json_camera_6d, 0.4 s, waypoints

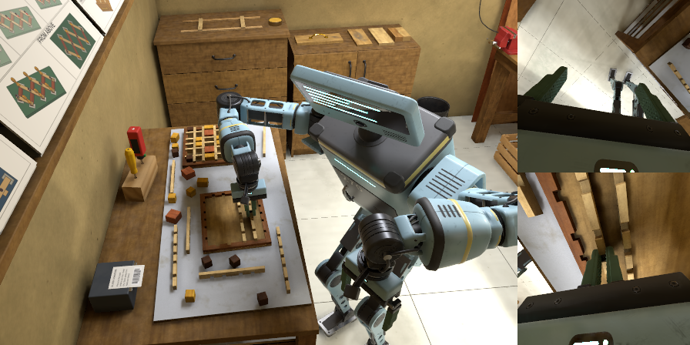R -27 134 1447, 6 77 64, -99 14 -7, 9. L 230 283 919, 3 78 63, -58 -50 64, 110. Base. Camera 1057, -3 -78 -63
{"right": {"position": [-0.027, 0.134, 1.447], "rotation": [0.143, 0.624, -0.768, -0.988, 0.138, -0.071], "gripper": 0.009}, "left": {"position": [0.230, 0.283, 0.919], "rotation": [-0.813, 0.385, -0.437, -0.581, -0.500, 0.642], "gripper": 0.110}, "base": [0.000, 0.000, 0.000]}

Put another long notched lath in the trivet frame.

{"right": {"position": [-0.026, 0.137, 1.449], "rotation": [0.142, 0.626, -0.767, -0.990, 0.109, -0.094], "gripper": 0.000}, "left": {"position": [0.230, 0.283, 0.919], "rotation": [-0.813, 0.385, -0.436, -0.581, -0.499, 0.643], "gripper": 0.110}, "base": [0.000, 0.000, 0.000]}
